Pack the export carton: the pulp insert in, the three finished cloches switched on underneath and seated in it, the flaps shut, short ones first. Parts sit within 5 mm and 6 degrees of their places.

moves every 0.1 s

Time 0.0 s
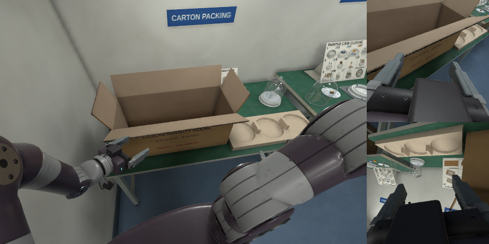C548 R595646337528557577405529513094e560547285 L457632338550539577584501445094e436545269 E481548

R499499500
R500498499 L499498500
R500493499e500494500 L499493499e500494500
R499487500e501488500 L499488499e500488501
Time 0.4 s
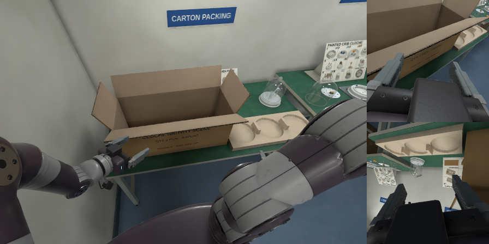C548 R595646337528557577405529513094e559548284 L457631338550539577584501445094e436546269 E481548

R499482500e501483501 L500483499e500483501
R500478499e499480499 L500478499e501479498
R500474499e496476498 L499473500e502476495
R499475499e497476499 L499474500e501477497
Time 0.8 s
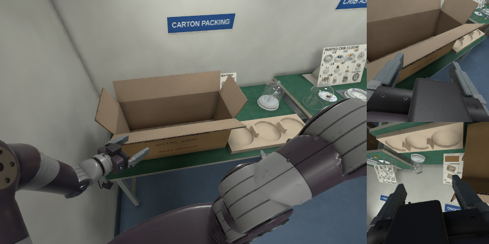C548 R595645337528557577405529513094e558548284 L457630338550539577584501445094e437546268 E481548

R499476500e499478500 L499477499e500478500
R500478500e500478500 L500479499e500479501
R500479500e501479500 L500479500e500479501
R499479500e501479500 L500479500e500479501
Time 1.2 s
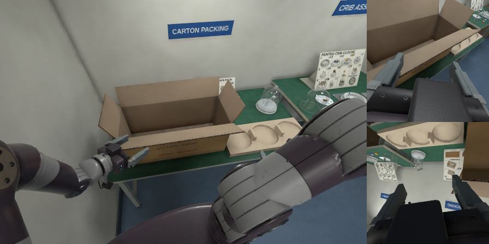C548 R595645337528557577405529513094e558548284 L457630338550539577584501445094e437545268 E481548

R499477499e499478500 L499477500e500478500
R499477499e500478500 L499477499e500478500
R499477499e500478500 L499478499e500478500
R500479500e501479501 L499479500e500479501
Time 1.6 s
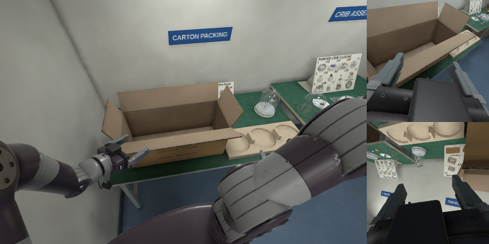C548 R595644337528557577405529513094e558548284 L457630338550539577584501445094e437545268 E481548

R500479500e501480501 L500479500e500480501
R499479500e500479500 L500479500e500479500
R499478499e500479500 L499479499e500479500
R499479499e502480500 L499480499e499480502
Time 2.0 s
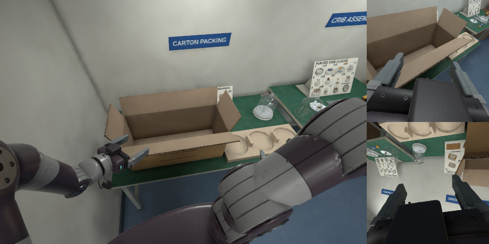C548 R595645337528557577405529513094e558548284 L457630338550539577584501445094e437545268 E481548

R500483500e505482502 L499483499e498482505
R500489500e505488502 L500489500e498487505
R499495500e502494501 L500495500e499494502
hold
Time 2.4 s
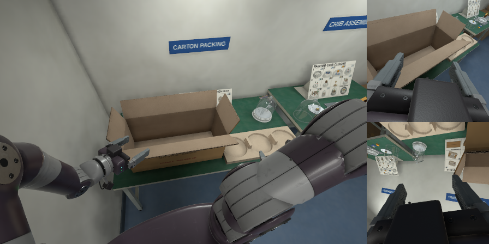C548 R594646337528557577405529513094e560548285 L457632338550539577584501445094e436545270 E481548

R500498499
hold
hold
hold
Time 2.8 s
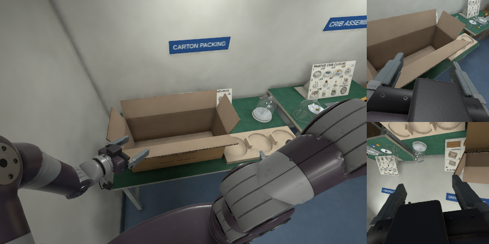C548 R595646337528557577405529513094e560547285 L457631338550539577584501445094e436545270 E481548

B502497498
B506492493
B510485487
B515478482
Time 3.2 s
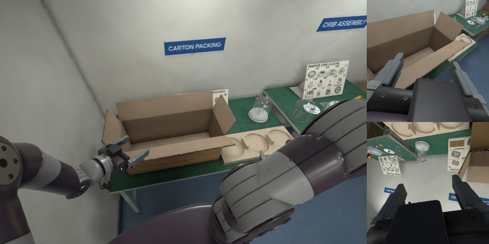C548 R595645338528557577405529513094e560547285 L457631339550538578584501445094e436545269 E481548

B519472477
B523465472
B526460468
B529455464
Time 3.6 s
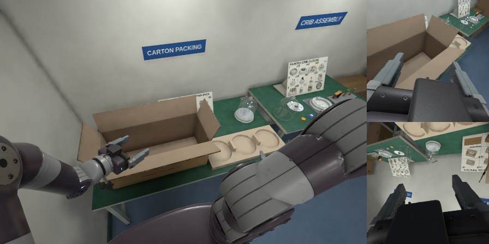C548 R595646337528557577405529513094e558547283 L457631338550539577584501445094e435545266 E481548

B532451460
B534447457
B535445455
B536443454
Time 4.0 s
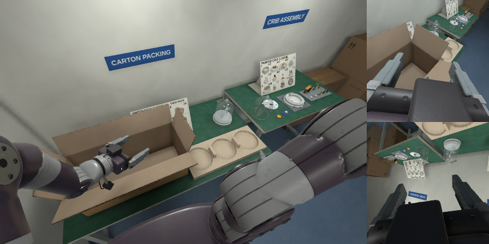C548 R595646337528557577405529513094e557547282 L457632338550539577584501445094e434545265 E481548

B537442453
B537441452
B536443454
B535444455
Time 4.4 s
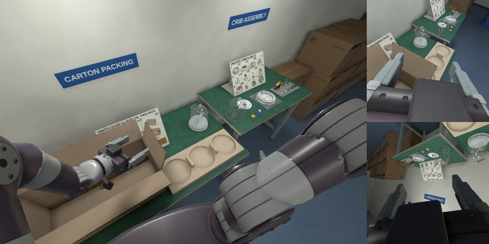C548 R595646337528557577405529513094e557547282 L457632338550539577584501445094e434545265 E481548

R499499498 B534447457
B532451460
B530454463
B526459467
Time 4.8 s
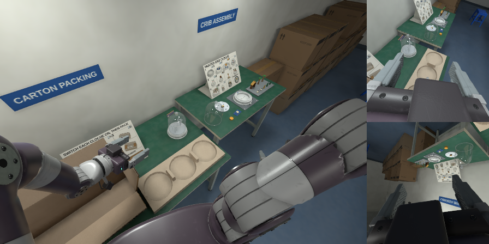C549 R594646337528557577405529513094e557547282 L457632338550539577584501445094e434545266 E481548

B523465471
B520471475
B515477481
B511483487
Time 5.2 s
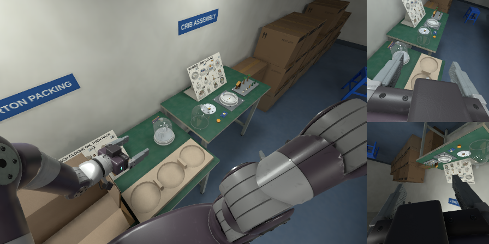C549 R594646337528557577405529513094e558547283 L456632338550539577584501445094e435545267 E480548

B507490492
hold
hold
hold
